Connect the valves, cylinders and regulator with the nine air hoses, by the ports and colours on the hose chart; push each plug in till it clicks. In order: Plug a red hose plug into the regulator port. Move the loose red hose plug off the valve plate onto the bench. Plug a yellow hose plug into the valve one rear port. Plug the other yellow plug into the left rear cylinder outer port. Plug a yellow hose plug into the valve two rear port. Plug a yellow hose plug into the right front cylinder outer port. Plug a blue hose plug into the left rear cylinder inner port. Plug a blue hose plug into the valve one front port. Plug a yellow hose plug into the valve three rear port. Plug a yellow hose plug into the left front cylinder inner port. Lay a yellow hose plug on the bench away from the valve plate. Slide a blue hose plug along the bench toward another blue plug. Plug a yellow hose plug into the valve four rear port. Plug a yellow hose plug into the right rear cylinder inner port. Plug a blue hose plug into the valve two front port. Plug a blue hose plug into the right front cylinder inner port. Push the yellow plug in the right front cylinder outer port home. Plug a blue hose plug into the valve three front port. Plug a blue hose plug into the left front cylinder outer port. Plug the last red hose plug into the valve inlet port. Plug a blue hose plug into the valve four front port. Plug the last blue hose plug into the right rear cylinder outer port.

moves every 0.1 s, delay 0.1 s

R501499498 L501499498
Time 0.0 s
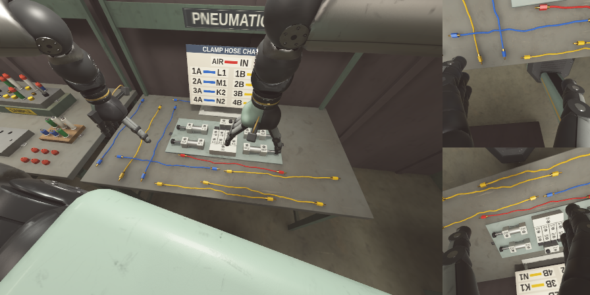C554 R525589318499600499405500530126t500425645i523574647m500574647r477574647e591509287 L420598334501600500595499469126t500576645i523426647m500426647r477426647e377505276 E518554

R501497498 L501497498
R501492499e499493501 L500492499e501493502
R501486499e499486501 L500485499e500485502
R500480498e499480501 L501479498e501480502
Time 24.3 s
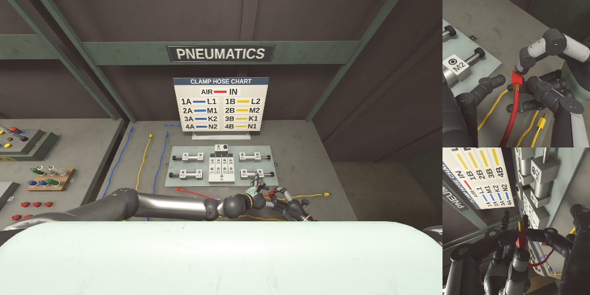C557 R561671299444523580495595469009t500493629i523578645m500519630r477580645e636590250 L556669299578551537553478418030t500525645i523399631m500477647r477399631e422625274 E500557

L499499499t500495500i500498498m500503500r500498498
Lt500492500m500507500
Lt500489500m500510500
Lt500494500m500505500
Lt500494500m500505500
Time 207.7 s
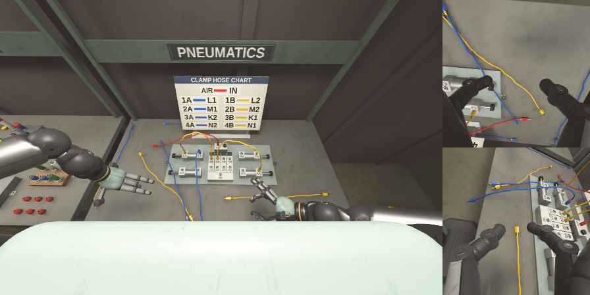C557 R533655277418555518490456589029t500476645i523603629m500523647r477602629e646563248 L405651296507600500400507499064t500542640i523397629m500460642r477397629e356553245 E500557

R459518482511482479500e478538550
R458518482510481480500e467543559
R459518482509481480500e455544564
R460519481508479481500e443545562
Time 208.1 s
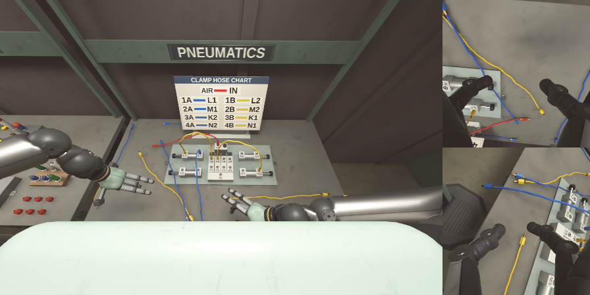C557 R515664269434575507453452574029t500476645i523603629m500523647r477602629e637579268 L405652296507600500400507499064t500542640i523397629m500460642r477397629e357552245 E500557

R461519482507478482500e429544559
R465519485506480483500e419534557
R467519486505481484500
R470524488504479485500
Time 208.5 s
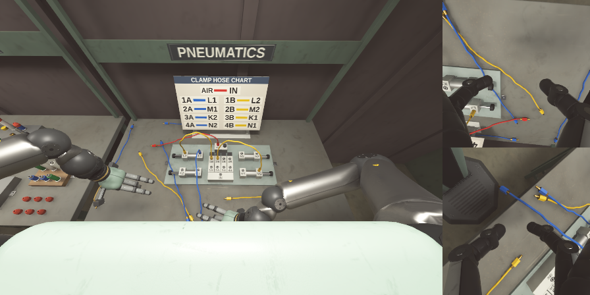C557 R499672261454589498422461549029t500476645i523603629m500523647r477602629e608598293 L405652296507600500400507499064t500542640i523397629m500460642r477397629e357553244 E500557

R473531488502477484500
R477536487500476484500
R479539487499475484500
R480540488498474485500e427506496
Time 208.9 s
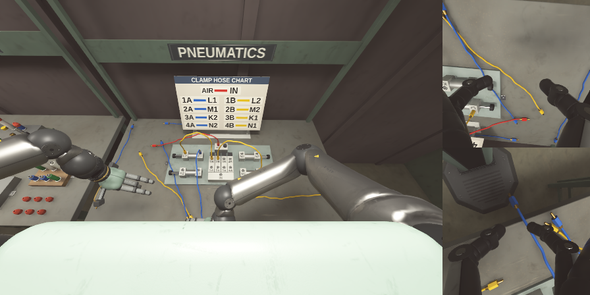C557 R488687256477597488404479517029t500476645i523603629m500523647r477602629e570604304 L405652296507600500400507499064t500542640i523397629m500460642r477397629e358553244 E500557

R480540488497474486500e429505488
R486527491498483491500e453503488
hold
hold
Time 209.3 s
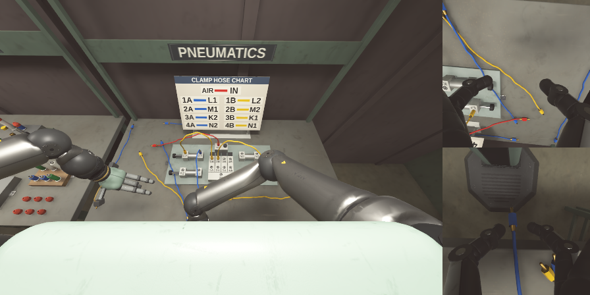C557 R481701252498598482401496487029t500476645i523603629m500523647r477602629e544606301 L406652296507600500400507499064t500542640i523397629m500460642r477397629e358553245 E500557

hold
R502500499500500500500
R500500499
R500503500498499500500
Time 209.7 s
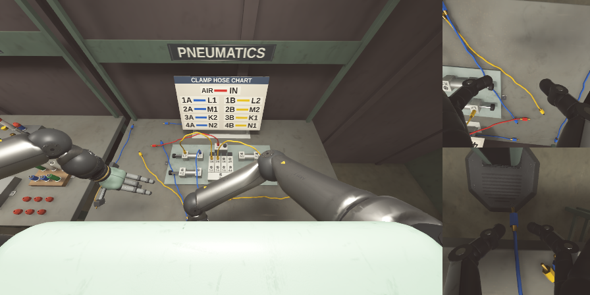C557 R481701252498598482401496487029t500476645i523603629m500523647r477602629e543606300 L405652296507600500400507499064t500542640i523397629m500460642r477397629e357553245 E500557

R501512502494498499500
R502521503490497499500
R502524504489497499500
R503520504490497499500
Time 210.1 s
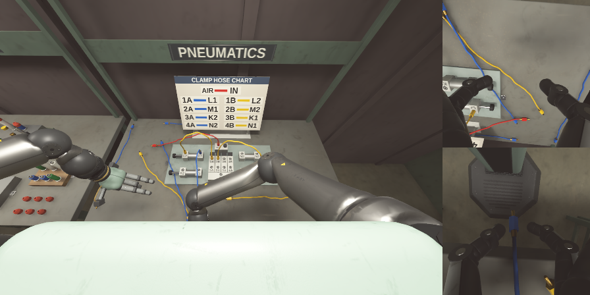C557 R481707253501596472401496484029t500476645i523603629m500523647r477602629e544607299 L405652296507600500400507499064t500542640i523397629m500460642r477397629e358553245 E500557

R501510501
hold
hold
hold
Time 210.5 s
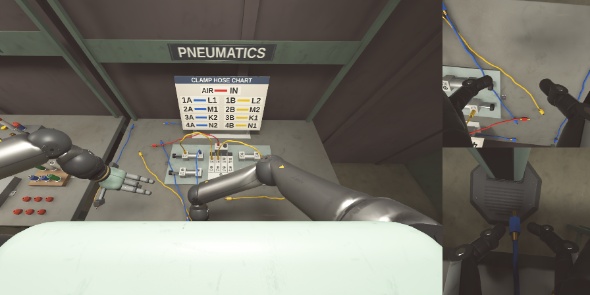C557 R481711253502594465402495482029t500476645i523603629m500523647r477602629e543609298 L405652296507600500400507499064t500542640i523397629m500460642r477397629e358553245 E500557

hold
hold
R503500500
hold
hold
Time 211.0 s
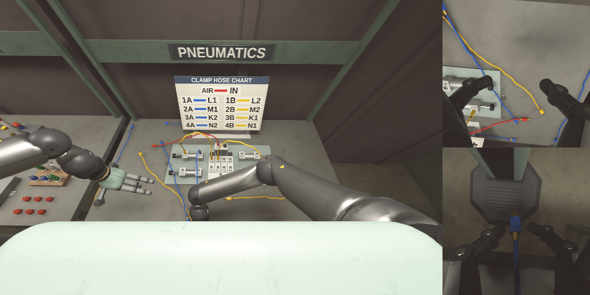C557 R482711253502594465402495482029t500476645i523603629m500523647r477602629e543609298 L405652296507600500400507499064t500542640i523397629m500460642r477397629e357553245 E500557

hold
R500497498501500500500
R500496498502500501500
R500497498502501501500
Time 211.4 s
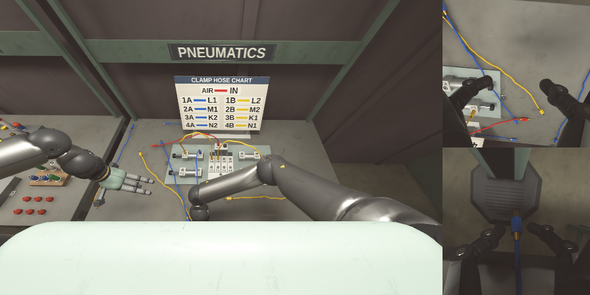C557 R482711253502594466402495482029t500476645i523603629m500523647r477602629e543609298 L405652296507600500400507499064t500542640i523397629m500460642r477397629e357553245 E500557

R501499499
hold
hold
Rt500503500m500496500
Rt500506500m500493500
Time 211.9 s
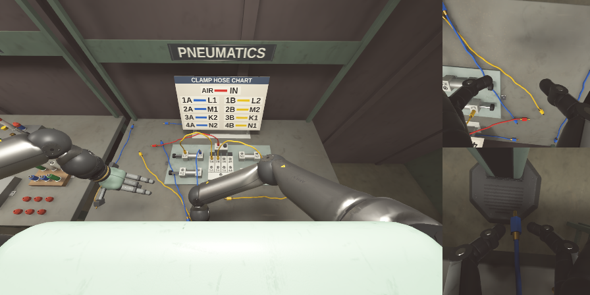C557 R482711253501595467402495483029t500476645i523603629m500523647r477602629e544609298 L405652296507600500400507499064t500542640i523397629m500460642r477397629e357553245 E500557

Rt500510500m500490500
Rt500510500m500494500
Rt500505500m500494500
Rt500500499m500498499
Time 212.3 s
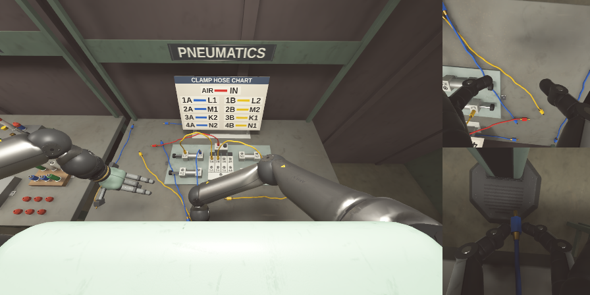C557 R482711253501595467402495483013t500484645i523603629m500515647r477602629e544609298 L405652296507600500400507499064t500542640i523397629m500460642r477397629e357553245 E500557

Rt500510495i500497503m500480491r500497503
Rt500521489i500494505m500466480r500495504
Rt500527485i500494505m500461473r500494505
Rt500528484i500494505m500461472r500494505
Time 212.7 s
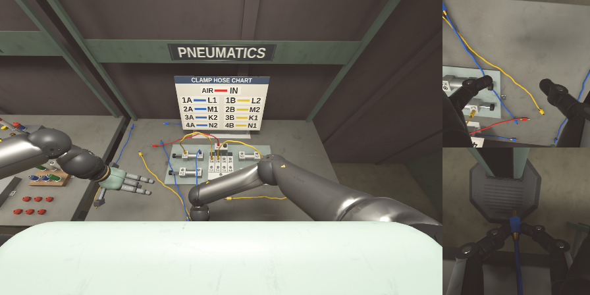C557 R482711253501594467402495483008t500485644i523599632m500511646r477599632e544609298 L405652296507600500400507499064t500542640i523397629m500460642r477397629e358553245 E500557

Rt500528484i500494505m500460472r500494505
Rt500528484i500493505m500459471r500493505
Rt500529484i500493505m500458470r500493504
R501494499r500493504
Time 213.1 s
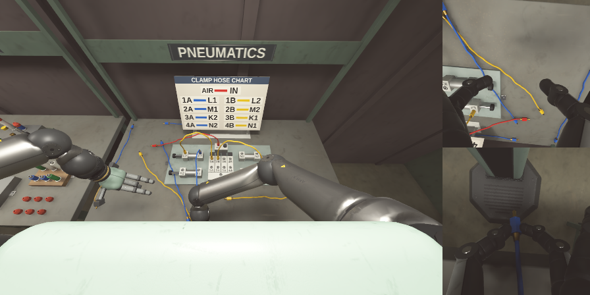C557 R482711253501594467402495483008t500486643i523591638m500511646r477592638e544609298 L405652296507600500400507499064t500542640i523397629m500460642r477397629e357553245 E500557

R501485498i500495503r500493504
R501477501i500497502r500493504
R501471506t500528484m500459470r500493504
R503468513502499500500i500498501r500493503
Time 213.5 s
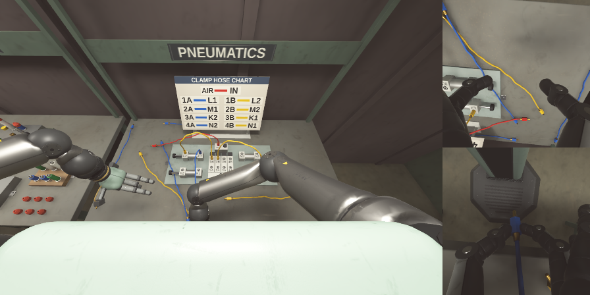C557 R482703254501595467402495483007t500486643i523587641m500511646r477583642e545607300 L405652296507600500400507499064t500542640i523397629m500460642r477397629e358553245 E500557

R504467520504497502500i500499500m500459471e506478519
R507469529507495505500
R511470539511493508500i500498501
R514472543514492509500i500496502
